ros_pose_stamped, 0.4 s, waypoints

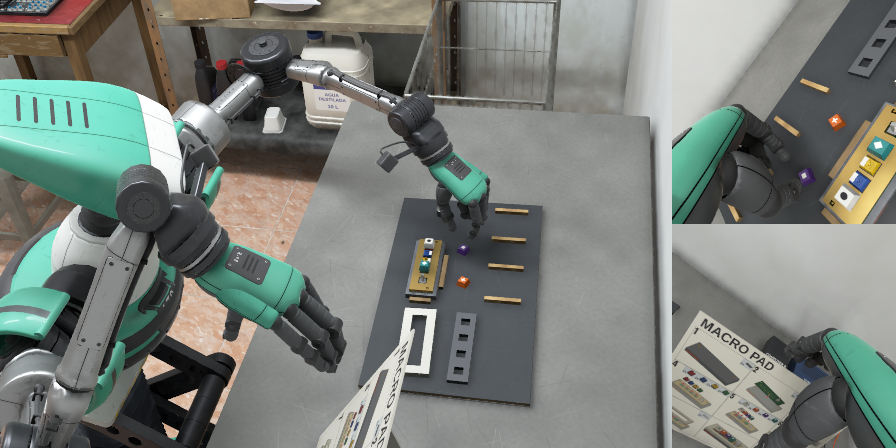R 469 -279 387, 0 0 -100, 100 0 0, 96, tips 15 -12 123, 21 106 124, 4 106 125, -13 107 122, -28 104 102. L 580 285 64, 0 1 -100, -92 40 0, 11, tips 15 -29 124, 15 -65 125, 7 -43 74, -10 -40 66, -22 -39 60. Base. Camera 743 -859 1077, -25 72 -65, 97 24 -10
right_pose: {position: {x: 0.4691, y: -0.2788, z: 0.3868}, orientation: {x: -0.707, y: -0.707, z: 0.000, w: 0.001}}
right_gripper: {position: 0.0960}
right_thumb: {thumb_x: 0.0149, thumb_y: -0.0120, thumb_z: 0.1231}
right_index: {index_x: 0.0211, index_y: 0.1056, index_z: 0.1242}
right_middle: {middle_x: 0.0039, middle_y: 0.1063, middle_z: 0.1253}
right_ring: {ring_x: -0.0125, ring_y: 0.1067, ring_z: 0.1216}
right_little: {little_x: -0.0281, little_y: 0.1044, little_z: 0.1022}
left_pose: {position: {x: 0.5795, y: 0.2854, z: 0.0642}, orientation: {x: -0.550, y: 0.835, z: 0.003, w: 0.000}}
left_gripper: {position: 0.0106}
left_thumb: {thumb_x: 0.0149, thumb_y: -0.0287, thumb_z: 0.1240}
left_index: {index_x: 0.0154, index_y: -0.0653, index_z: 0.1251}
left_middle: {middle_x: 0.0065, middle_y: -0.0433, middle_z: 0.0744}
left_ring: {ring_x: -0.0101, ring_y: -0.0398, ring_z: 0.0659}
left_little: {little_x: -0.0216, little_y: -0.0392, little_z: 0.0599}
base: {forward: 0.0000, left: 0.0000, turn_left: 0.000}

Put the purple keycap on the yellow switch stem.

right_pose: {position: {x: 0.4686, y: -0.2789, z: 0.3870}, orientation: {x: -0.707, y: -0.707, z: -0.001, w: 0.001}}
left_pose: {position: {x: 0.5840, y: 0.2870, z: 0.0239}, orientation: {x: -0.534, y: 0.846, z: 0.000, w: 0.004}}
left_gripper: {position: 0.0109}
left_thumb: {thumb_x: 0.0149, thumb_y: -0.0288, thumb_z: 0.1245}
left_index: {index_x: 0.0153, index_y: -0.0652, index_z: 0.1250}
left_middle: {middle_x: 0.0057, middle_y: -0.0439, middle_z: 0.0741}
left_ring: {ring_x: -0.0101, ring_y: -0.0399, ring_z: 0.0661}
left_little: {little_x: -0.0215, little_y: -0.0393, little_z: 0.0594}
